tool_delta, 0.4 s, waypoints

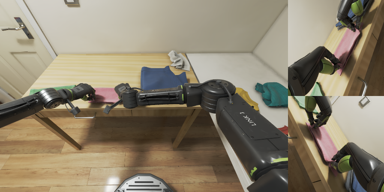R -119 513 437, 0 94 33, -53 -28 80, 0, tips 17 33 124, 22 48 125, 2 47 125, -13 47 122, -27 49 109. L -292 514 435, 0 94 34, -58 28 -77, 0, tips 14 -39 124, 22 -51 126, 6 -52 127, -12 -47 122, -28 -49 109. Base. Head 0 49. Camera 1345, 0 75 66, 100 0 0

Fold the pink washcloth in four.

R498503508500500500500t503534484i496479489m503490494l500500500 L498497507500500500500t506463481i496523489m499513493r500499500 B500500500 E500500
